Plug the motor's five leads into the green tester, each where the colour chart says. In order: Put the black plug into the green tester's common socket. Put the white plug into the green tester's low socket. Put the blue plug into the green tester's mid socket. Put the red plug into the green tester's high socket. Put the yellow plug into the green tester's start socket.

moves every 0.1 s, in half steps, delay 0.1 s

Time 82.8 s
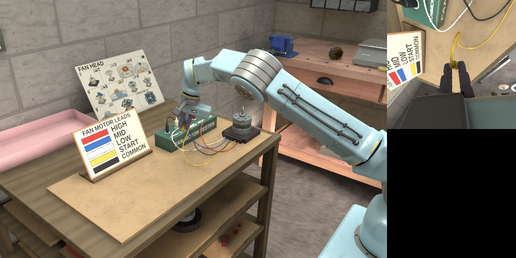C526 R491633528476597510596525489012e537563451

R553480598530484497500
R553482599530484497500
R553482599532482497500e520504538
R551482597532482497500
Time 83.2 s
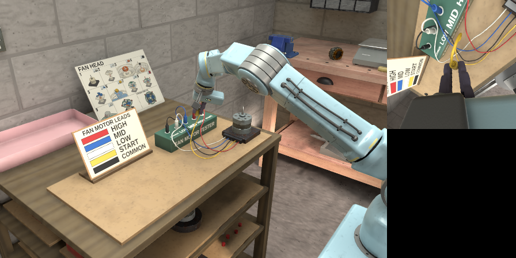C526 R503629550476592529597523508012e542563459

R551484597533484495500
R551486599535482495500
R547488597534482497500
R545492597534482497500
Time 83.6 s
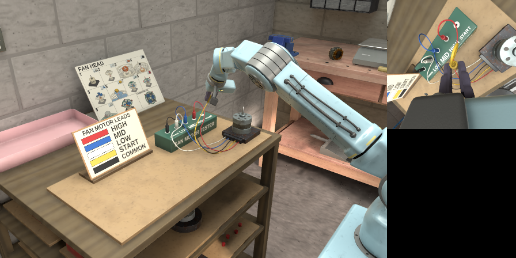C526 R515625574472582550595514529012e549564470

R539498592532482497500
R530510585532482497500
R515526574532482497500
R484552543524486498500e511542533
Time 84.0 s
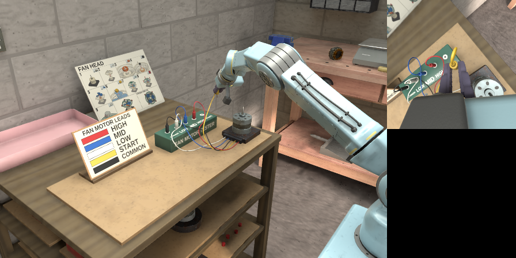C526 R521628590467570563590504542012e558569482

R455572512516492500500e487550515
R438570494510496501500
R440554492506498501500
R452534493504498500500
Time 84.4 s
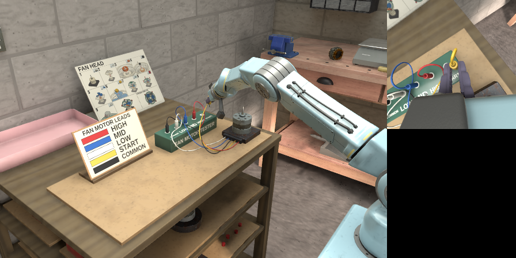C526 R510641591464565567589500546012e554580484

R464524495
R482512498
R490504499
hold
